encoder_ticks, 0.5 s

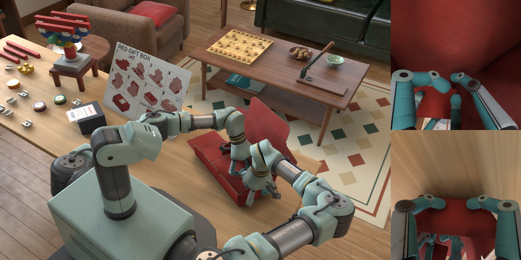R joints 84 26 -95 97 -128 91 94, 519 -77 772, 10 8 -99, -67 75 -1, 44, tips 0 -30 133, 26 15 133, -26 16 133. L joints 74 12 -80 56 -108 84 47, 600 -12 754, -6 -46 -89, 83 47 -30, 12, tips 0 -4 145, 16 -10 109, -16 -9 108. Torso joints 263. Base. Camera -249 -412 1806, 59 46 -67, 61 -79 0
2998,2343,963,3153,591,3082,3117,44,0,-30,133,26,15,133,-26,16,133,2887,2186,1139,2687,821,3005,2583,12,0,-4,145,16,-10,109,-16,-9,108,263,0,0,2048

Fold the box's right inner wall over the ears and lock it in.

3010,2326,945,3121,550,3092,3145,42,0,-30,133,26,15,133,-24,12,131,2875,2179,1134,2676,815,2996,2580,28,0,28,156,16,-10,109,-16,-9,109,262,0,0,2048
